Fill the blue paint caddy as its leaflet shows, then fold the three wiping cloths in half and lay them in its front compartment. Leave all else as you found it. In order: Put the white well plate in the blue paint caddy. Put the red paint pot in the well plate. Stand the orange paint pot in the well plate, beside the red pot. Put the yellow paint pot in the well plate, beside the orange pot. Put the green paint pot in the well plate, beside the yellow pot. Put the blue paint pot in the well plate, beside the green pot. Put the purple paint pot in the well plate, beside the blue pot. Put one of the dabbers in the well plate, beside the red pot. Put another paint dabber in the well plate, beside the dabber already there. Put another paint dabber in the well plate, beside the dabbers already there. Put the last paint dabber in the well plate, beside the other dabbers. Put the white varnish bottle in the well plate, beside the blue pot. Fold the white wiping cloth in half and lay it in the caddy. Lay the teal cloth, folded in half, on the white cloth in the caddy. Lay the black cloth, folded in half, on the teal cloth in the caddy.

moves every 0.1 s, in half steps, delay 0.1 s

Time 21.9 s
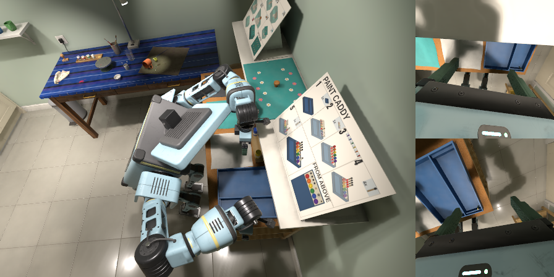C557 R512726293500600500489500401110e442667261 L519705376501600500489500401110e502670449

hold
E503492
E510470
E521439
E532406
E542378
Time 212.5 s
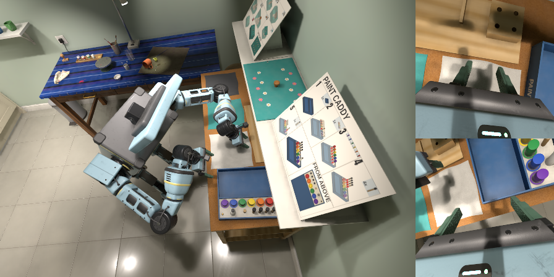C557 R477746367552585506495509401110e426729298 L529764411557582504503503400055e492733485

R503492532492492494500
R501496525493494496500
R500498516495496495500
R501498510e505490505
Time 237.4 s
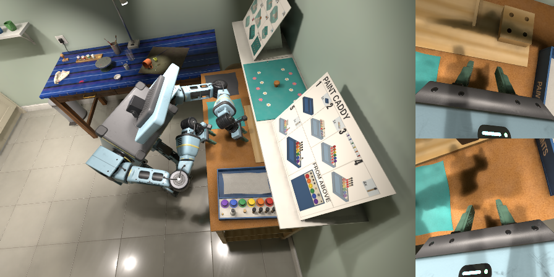C557 R480765421557582502503500400049e438733344 L528763422557582502504499400049e491734495

B480533500
R500500502 B479535501
B478537501
B477538500
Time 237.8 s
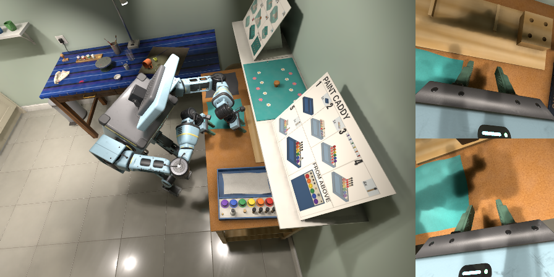C557 R479765439557582502503500400049e437733360 L527763439557582502504500400049e490734512

B477538500
B477537500
B478535500
B479534500
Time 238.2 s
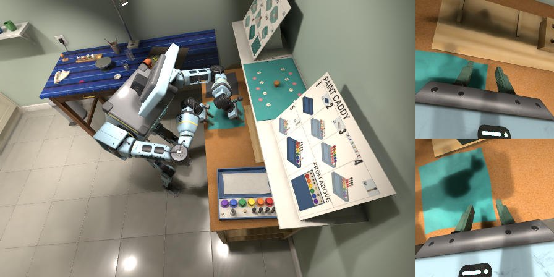C557 R477765458557582502503500400049e436733379 L526763459557582502504499400049e489734531

B481532500
B483529500
B485525500
B487521500
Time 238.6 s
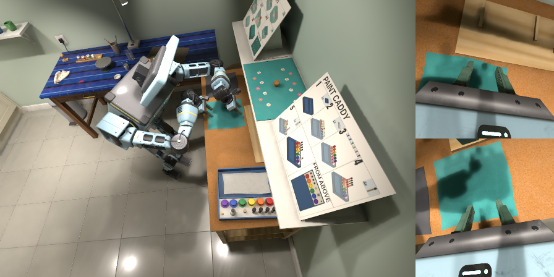C557 R476765472557582502503500400049e434733395 L525763473557582502504499400049e487734547

B489517500
B492513501
B495508501
hold
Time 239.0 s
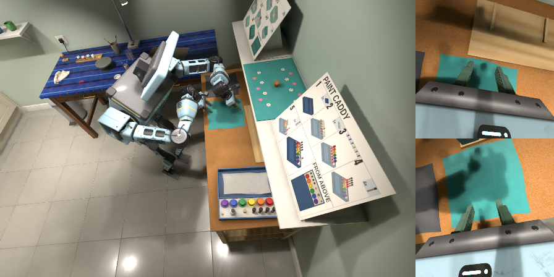C557 R475765482557582502503500400049e434733405 L524763482557582502504499400049e486734556

hold
hold
hold
hold
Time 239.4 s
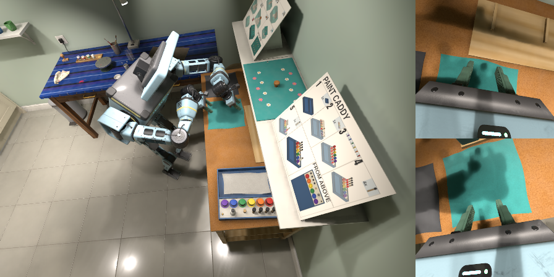C557 R475765481557582502503500400049e434733405 L524763482557582502504499400049e486734557

R500506500 L500506500
R502512500 L500512500
R502520500 L502520500
R502526500 L502526502
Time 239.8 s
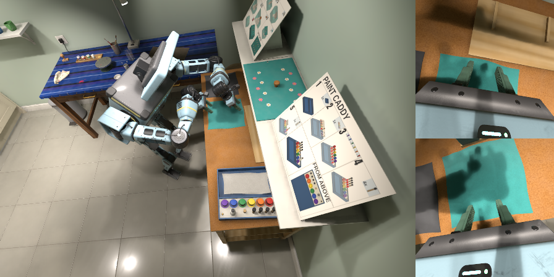C557 R476767482557582502503500400049e433733405 L524765482557582502504499400049e486735557

R502534500 L502534500
R504538500 L504538500
R504536500 L504536500
R502530500 L502528500
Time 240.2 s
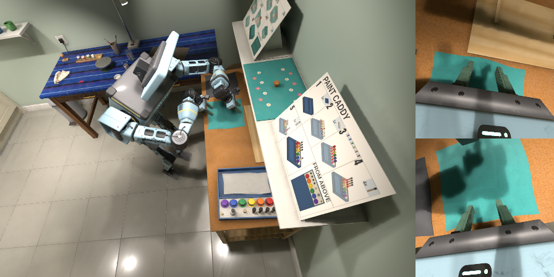C557 R476774482557582502503500400049e433737405 L524772483557582502504500400049e485738558

R502520500 L500522502
R502514500 L500516500
R500508500 L502508500
hold
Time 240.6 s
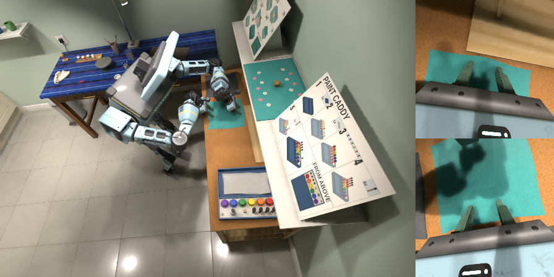C557 R477778482557582502503500400049e432740405 L525777483557582502504499400049e484740558

R500500500
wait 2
R500506500 L500506500
R500512500 L500512500
R500512500 L500514500
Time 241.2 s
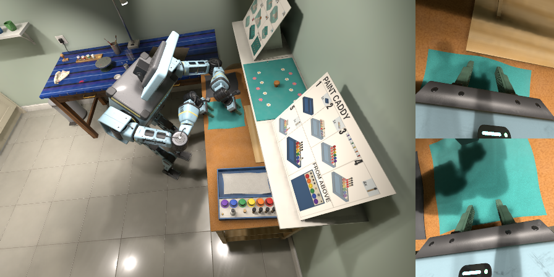C557 R477779482557582502503500400049e432740405 L525777483557582502504499400049e484740558

R500508500 L500510500
R500506500 L500508500
hold
R500508500
hold
R500506500
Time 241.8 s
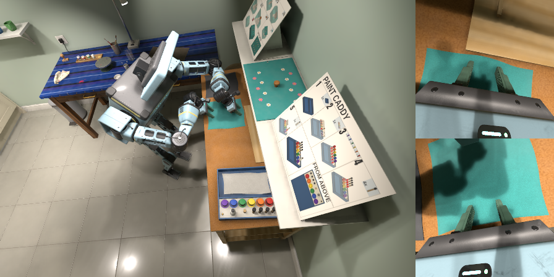C557 R477780482558582502503500400049e431741405 L525778483558582502504499400049e484741558

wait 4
R500506500500500502494 L500506500500500502494
hold
L500508500
hold
R500506500500500500494 L500506500500500502494
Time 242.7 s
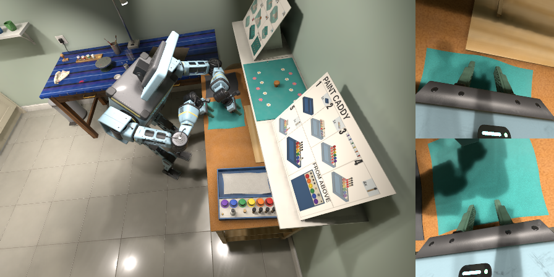C557 R477780482558582502503500400044e431741405 L525778483558582502504499400044e484741558

hold
L500508500
hold
R500506500498500502493 L500506500500500500493
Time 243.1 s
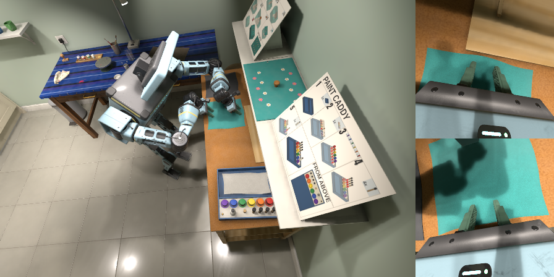C557 R477780482558581502503501400038e431741405 L525778483557582502504499400039e484741558

hold
hold
L500508500
R500506498500498502495 L500508500500502502494
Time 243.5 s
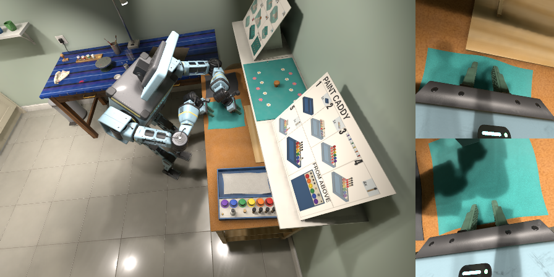C557 R477780482558582502503500400032e431741405 L525778483558582502504499400032e484741558

hold
hold
L500506500
R502506498500502502494 L500506500500500502494
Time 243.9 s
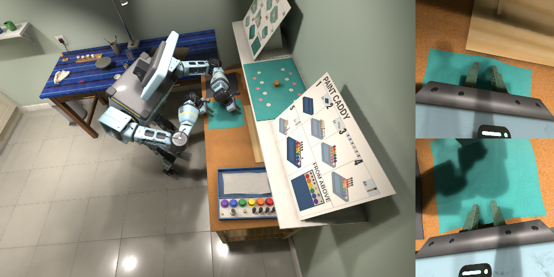C557 R476780482558582503504500400027e431741405 L525778483558582502504499400027e484741558

hold
R500506500
L500508500
R500506500498500500494 L500508500500500500494
hold
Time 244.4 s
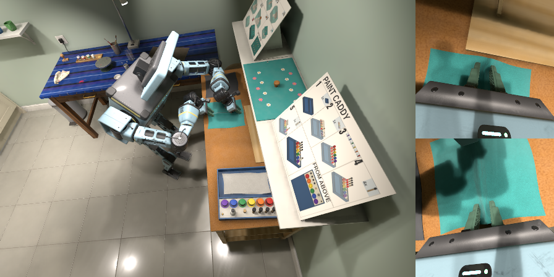C557 R477780482557582502503501400021e431741405 L525778483558582502504499400022e484741558

hold
hold
R500506500500498502494 L500506500500500502493
hold
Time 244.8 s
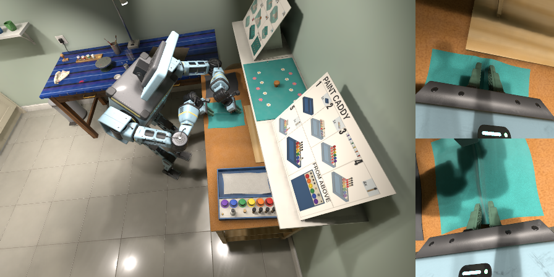C557 R476780482558582502503500400016e431741405 L525778483558581502504499400017e484741558

L502508500
hold
R502508500500500502497 L500506500500500502497
hold
R500506498 L502508500500500500503
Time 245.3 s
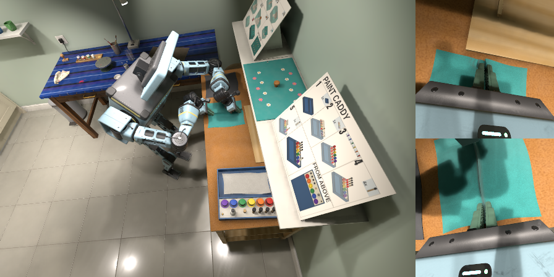C557 R476780482558582503504500400006e431741405 L525778483558582502504499400005e484741558

hold
R502506500500500500495 L500508500500500502495
hold
L502506500
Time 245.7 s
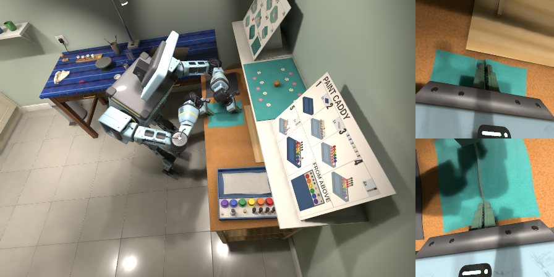C557 R476780482557582503504501400002e431741405 L525778483558581502504499400005e484741558

hold
L500508500
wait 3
R500502500 L502502500
R500496500 L502496500
R500486500 L500486500
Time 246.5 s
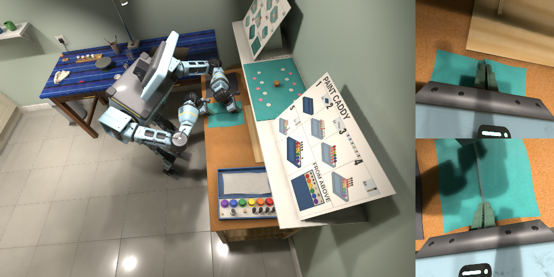C557 R476780482558582503504501400002e431741405 L525778483557582502504499400002e484741558

R500476500 L500476500
R500468500 L500468500
R500464500 L500464500
R500460500 L500458500
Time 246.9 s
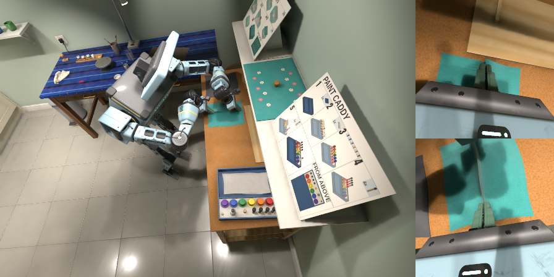C557 R477775482557582503504501400002e432739405 L525773483557582502504499400002e485739558

R500454500 L500452498
R498450500e509470505 L500452500
R498450500e509466505 L502452500
R500450500 L502450500
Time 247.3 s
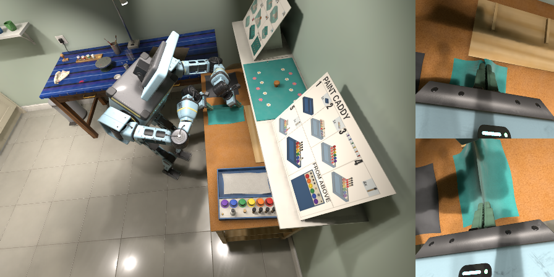C557 R477765482558582503504500400002e433735405 L525763483557582502504499400002e486736557

R500452498 L502450498e509470489
R499454492e506460495 L501454492502500500500
R502456486e504450485 L502456486
R503466477e500462480 L503466477e511476475
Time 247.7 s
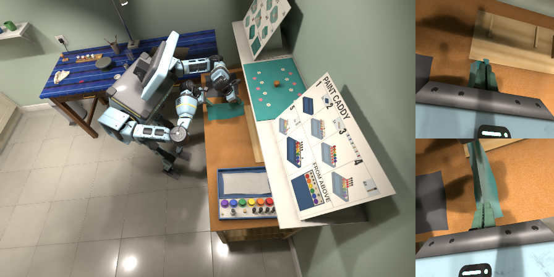C557 R477754480558582503504500400002e434727405 L525753482557582502504500400002e488731555

R505474471498502502500 L505474471e511468475
R505482471 L505482473e510472479
R503486477 L503486477e508476479
R502490484 L502490484500502500500e505482487
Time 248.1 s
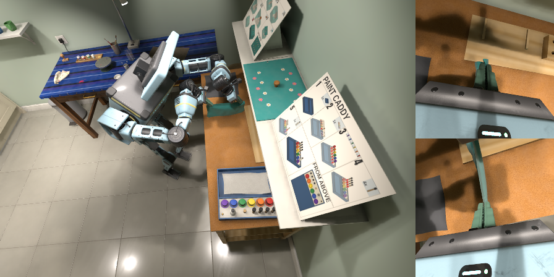C557 R478749475557582502503500400002e434722401 L526747476557582502504500400002e490725549

R501494490 L503494488e503484490
R501498494 L501498494e501490494
hold
R500500500
